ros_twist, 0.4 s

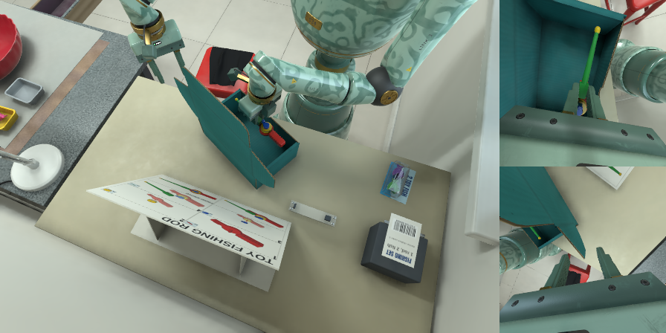R 529 -117 1024, 0 12 -99, 96 -27 -4, 51. L 390 60 891, 1 -13 -99, -100 -4 0, 15. Base. Camera 670 422 1581, -22 -34 -92, -78 62 -4

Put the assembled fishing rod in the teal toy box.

right_twist: {linear: {x: 0.000, y: 0.000, z: 0.000}, angular: {x: 0.00, y: 0.00, z: 0.00}}
right_gripper: {position: 0.051}
left_twist: {linear: {x: 0.001, y: -0.005, z: -0.158}, angular: {x: 0.00, y: 0.00, z: 0.00}}
left_gripper: {position: 0.000}
cmd_vel: {linear: {x: 0.000, y: 0.000}, angular: {z: 0.000}}
